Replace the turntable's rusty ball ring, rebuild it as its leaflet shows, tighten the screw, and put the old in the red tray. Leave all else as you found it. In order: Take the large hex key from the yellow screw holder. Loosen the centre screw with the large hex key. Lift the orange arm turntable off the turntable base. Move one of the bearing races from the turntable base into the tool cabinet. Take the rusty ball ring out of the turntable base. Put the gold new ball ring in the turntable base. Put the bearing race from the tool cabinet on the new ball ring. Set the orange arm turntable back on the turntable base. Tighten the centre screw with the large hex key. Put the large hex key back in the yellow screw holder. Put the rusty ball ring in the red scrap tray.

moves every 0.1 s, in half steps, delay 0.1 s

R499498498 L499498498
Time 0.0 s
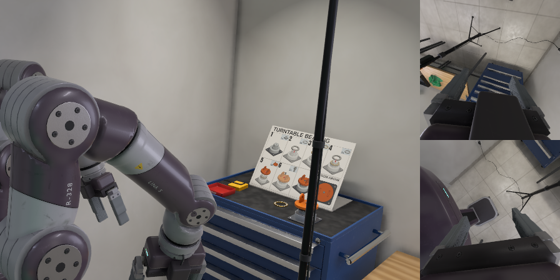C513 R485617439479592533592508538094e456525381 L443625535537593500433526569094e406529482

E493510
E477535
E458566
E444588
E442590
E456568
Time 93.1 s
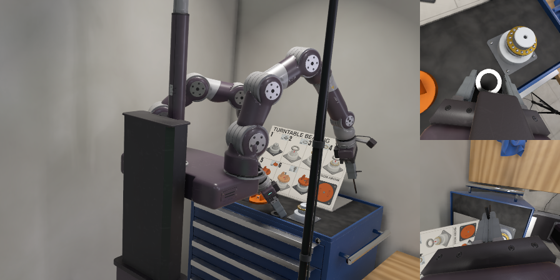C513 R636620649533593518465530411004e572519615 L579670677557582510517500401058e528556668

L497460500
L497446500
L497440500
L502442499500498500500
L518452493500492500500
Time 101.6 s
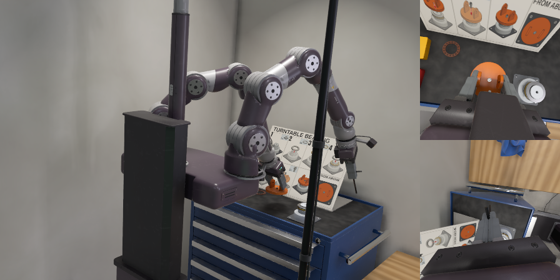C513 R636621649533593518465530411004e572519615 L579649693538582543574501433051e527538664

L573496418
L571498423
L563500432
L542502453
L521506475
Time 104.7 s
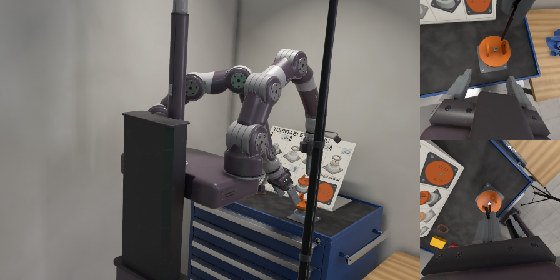C513 R602628669501600500513500401004e567523631 L582650660551582526546500411080e526538648

R497516500 L485496497
L493498498500504500500
hold
R497498500
R497498500500498500500
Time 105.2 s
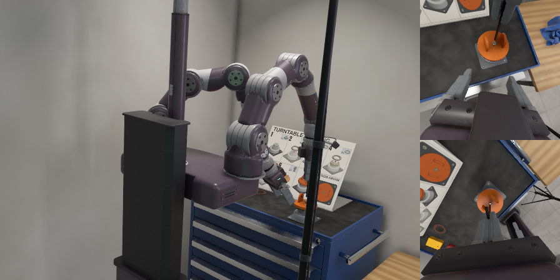C513 R601632669500600500514500401004e568525633 L579650660553582521538500407080e524537649

R497500500500494500500
R497502500500490500500
R498506497500480500500
R498510497502474499500
R496508498502478499500
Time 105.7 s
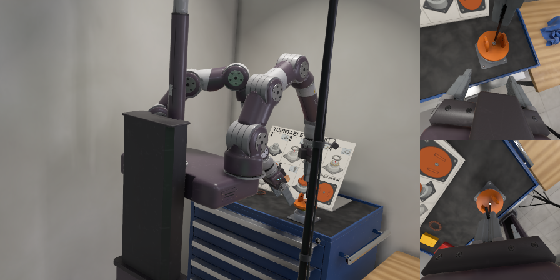C513 R601633669500600500525500403004e568526633 L579650660553582521538500407080e524537649

R496504498500486500500
R497500500500492500500
R497500500
hold
hold
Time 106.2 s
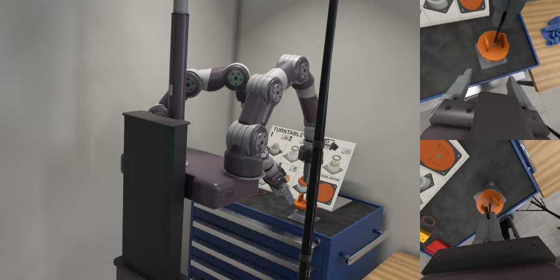C513 R601635669500600500534500406004e569526634 L579650660553582521538500407080e524537649

R497500500500498500500
R494502499
R494504499500498500500
R497504500
R497504500
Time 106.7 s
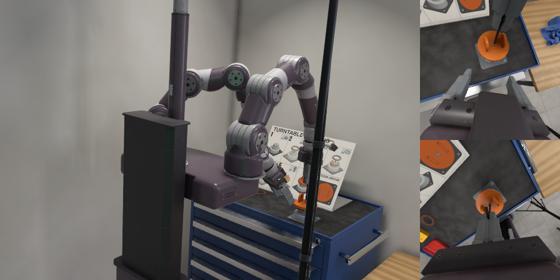C513 R601636669500600500535500406004e569527634 L579650660553582521538500407080e524537649

R497504500500508500500
R496502501500546500500
R497500502500590500500
R497498502500614500500
R497498502498618501500
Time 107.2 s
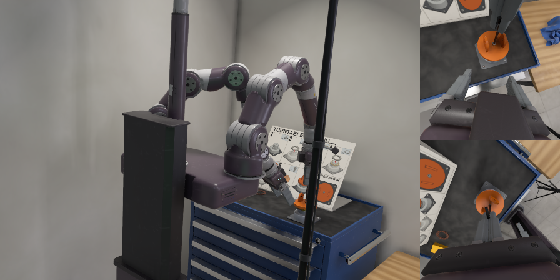C513 R601636669500600500492500400004e569527634 L579650660553582521538500407080e524537649

R497498502498616501500
R497498502497618500500
R498498501499616498500
R498498501500618500500
R500498500500618500500
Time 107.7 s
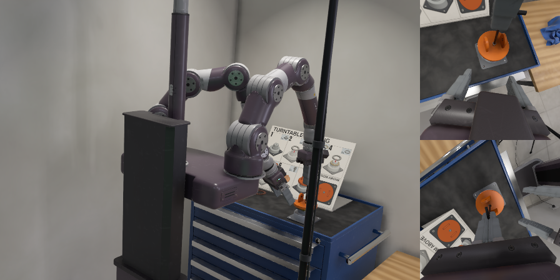C513 R601637670500600500409500458004e569528635 L579650660553582521538500407080e524537649

R500498500500618500500
R499500498500616500500
R499500498500616500500
R499500498500616500500
R499500498500618500500
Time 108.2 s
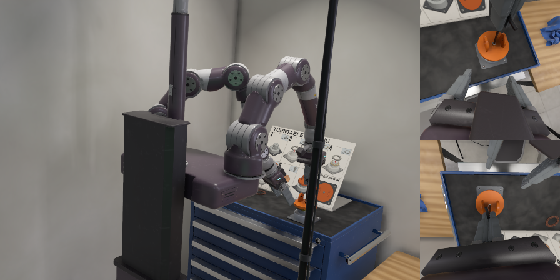C513 R602637669500600500420500560004e570528635 L579650660553582521538500407080e524537649

R499500498500618500500
R497500500500616500500
R496500498500616500500
R496500498500618500500
R496500498500618500500
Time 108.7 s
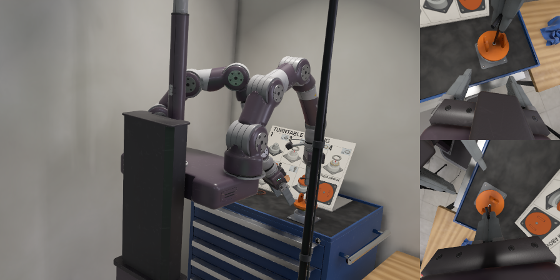C513 R602637669500600500514500599004e570528634 L579650660553582521538500407080e524537649

R496500498500618500500
R496500498500618500500
R494500499500618500500
R494500499500616500500
R494500499500616500500
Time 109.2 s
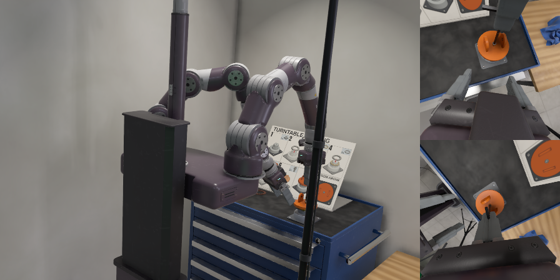C513 R602637668500600500594500535004e570528634 L579650660553582521538500407080e524537649

R494500499500616500500
R496498501500608500500
R496492501500558500500
R497484500500496500500
R497484500500438500500
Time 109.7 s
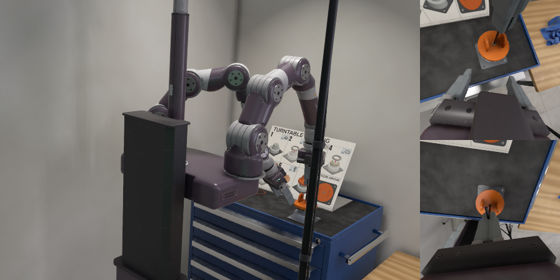C513 R601636668499600500592501460004e570527634 L579650660553582521538500407080e524537649

R497492500500402500500
R500498500502384499500
R500500500502382499500
R500498500500380500500
R498498501500382500500
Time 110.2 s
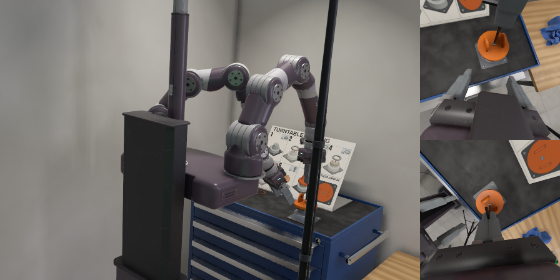C513 R602635668500600500588500548004e569526633 L579650660553582521538500407080e524537649

R497498502501380502500
R497498502501382502500
R500498503500382500500
R498498501502380499500
R497498502502380499500
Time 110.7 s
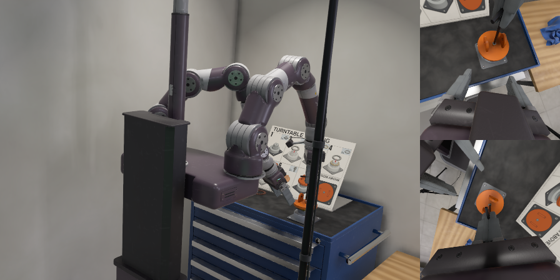C513 R602635669500600500498500600004e569527634 L579650660553582521538500407080e524537649

R495496504500382500500
R494498502500380500500
R494498502500380500500
R494498499500380500500
R494498499500380500500
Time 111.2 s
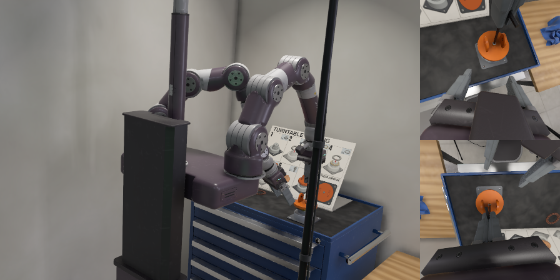C513 R602635670500600500410500544004e569527634 L579650660553582521538500407080e524537649

R494498499500380500500
R494498499500382500500
R494496499503380500500
R494498499503380500500
R496498498500380500500
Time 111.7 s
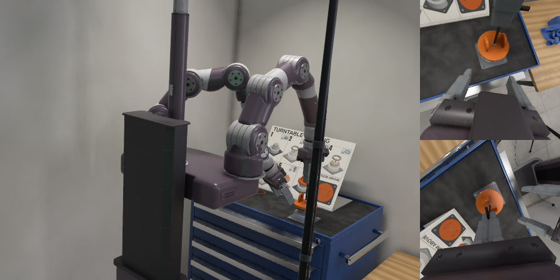C513 R601635669500600500419500441004e569527634 L579650660553582521538500407080e524537649

R495498497500380500500
R496498498502380499500
R498498497502390499500
R498498497500428500500
R496498498500472500500
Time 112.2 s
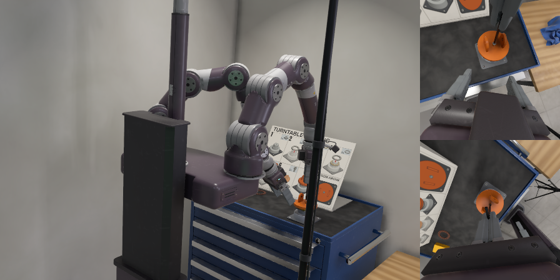C513 R601635669500600500509500400004e569527634 L579650660553582521538500407080e524537649

hold
hold
R498500501500494500500
R498502501500488500500
R497502500
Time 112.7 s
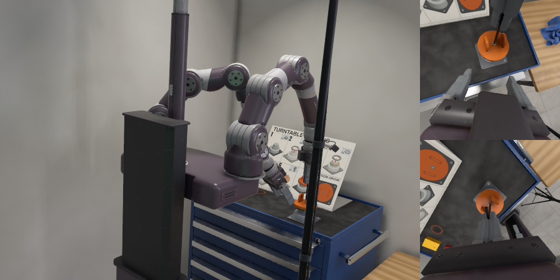C513 R601635669500600500517500402004e569527634 L579650660553582521538500407080e524537649

R497502500
R497504500
R496504501500508500500
R497502502500548500500
R497500502500594500500
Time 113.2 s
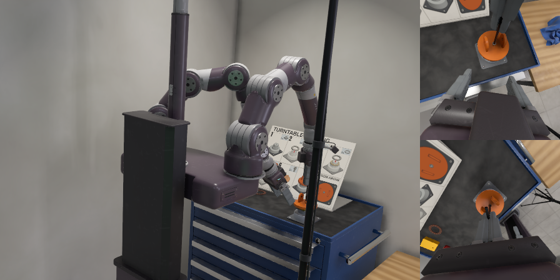C513 R601637669500600500514500401004e569528634 L579650660553582521538500407080e524537649

R497498502500618500500
R497498502499622498500
R498498504499624498500
R500498503500622500500
R498498501501622502500
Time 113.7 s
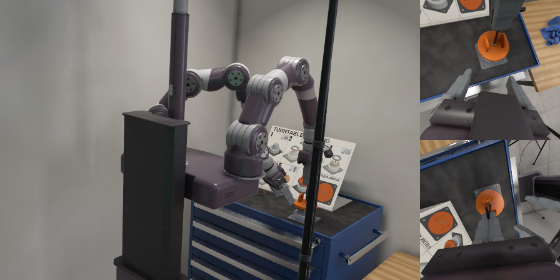C513 R601637670500600499420500440004e569528635 L579650660553582521538500407080e524537649

R498498501500624500500
R498498501500624500500
R498498501500624500500
R500498500500622500500
R500498500500622500500
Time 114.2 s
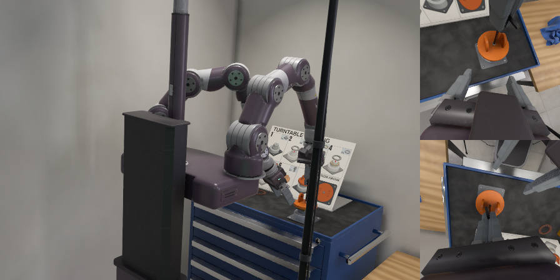C513 R602637670500600500411500546004e570528635 L579650660553582521538500407080e524537649

R499498498502624499500
R499498498502624499500
R497498500500624500500
R497498500500624500500
R496498498500624500500
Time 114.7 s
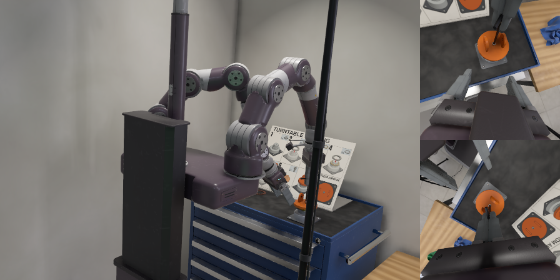C513 R602637669499600499503501600004e570528635 L579650660553582521538500407080e524537649

R496498498502622499500
R496498498499624498500
R494498499500624500500
R494498499500624500500
R494498499500624500500
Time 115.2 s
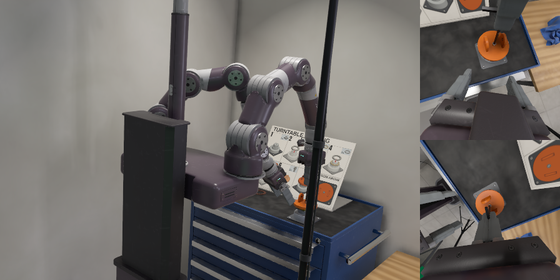C513 R602637668500600500591501541004e570528634 L579650660553582521538500407080e524537649

R493498501499622498500
R494498502499612498500
R496490501
R497484500502500499500
R497486500503440500500
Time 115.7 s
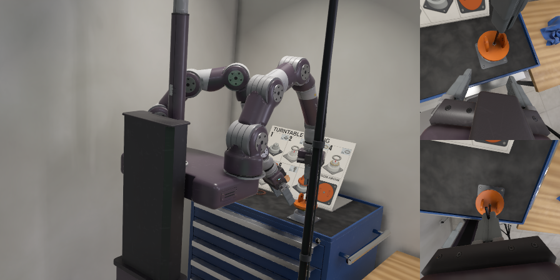C513 R601636668500600500592500461004e570528634 L579650660553582521538500407080e524537649

R497494500501400502500
R500498500500384500500
R500498500502382499500
R500498500502382499500
R498498501500380500500
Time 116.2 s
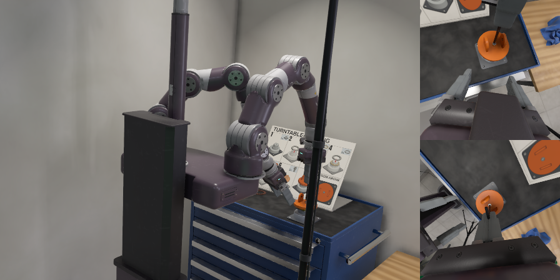C513 R602635669500600500587500550004e569527634 L579650660553582521538500407080e524537649

R498498501500380500500
R498498504501380502500
R498498504501382502500
R497498502500380500500
R496498501502380499500
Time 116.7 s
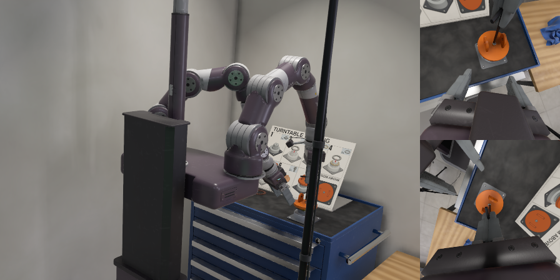C513 R602635669499600500496500600004e570527634 L579650660553582521538500407080e524537649

R496498501502380499500
R496498501500380500500
R494496502500380500500
R494498502500380500500
R494498499500380500500
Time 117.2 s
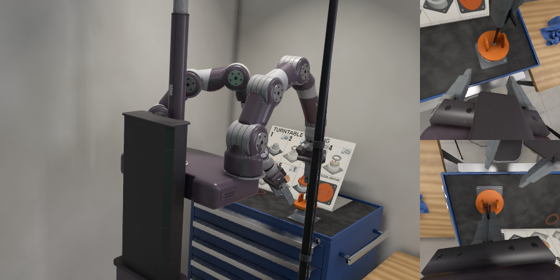C513 R602635670500600500409500542004e569527634 L579650660553582521538500407080e524537649

R494498499500380500500
R494498499502378499500
R494498499502380499500
R493496498500382500500
R495496497500382500500
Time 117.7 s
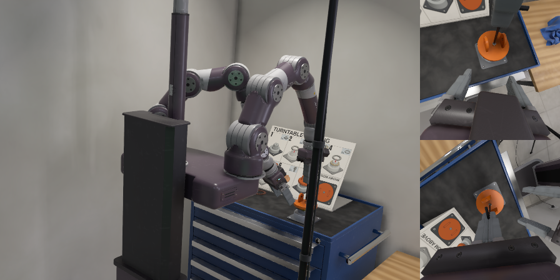C513 R601635670500600500421500439004e569527634 L579650660553582521538500407080e524537649

R496498498501380502500
R498500497501380502500
R498498497502390499500
R496498498502430499500
R497498500500472500500
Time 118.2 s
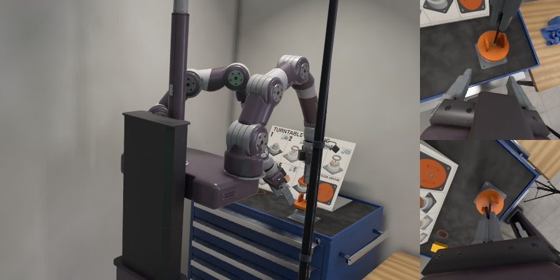C513 R601635669500600500511500401004e569527634 L579650660553582521538500407080e524537649

R497498500
hold
hold
R497500500
R497502500
R497504500
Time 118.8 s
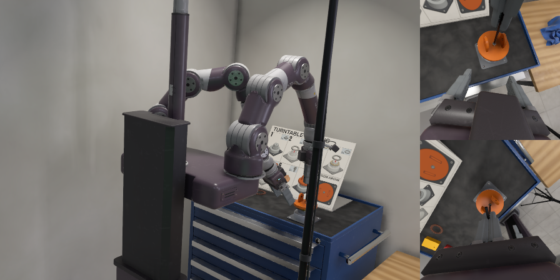C513 R601635669500600500517500401004e569527634 L579650660553582521538500407080e524537649

R497504500
R497504500
R496502501502510499500
R496502501500550497500
R497500502499594498500
